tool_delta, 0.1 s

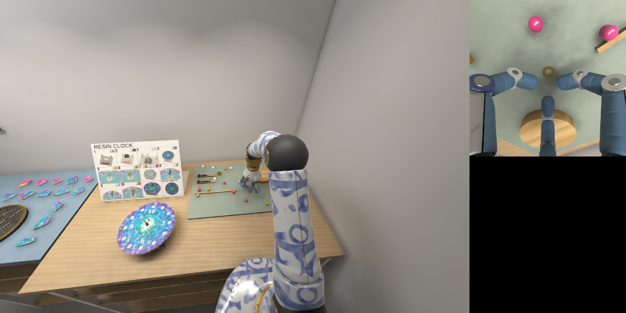R 87 665 541, 0 100 0, -44 0 90, 26, tips 0 -21 133, 18 11 133, -18 11 133. Base. Camera 705, 0 64 77, 100 0 0

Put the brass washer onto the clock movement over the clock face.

R501500510500500500501t500500500i500500499m500500499 B500500500
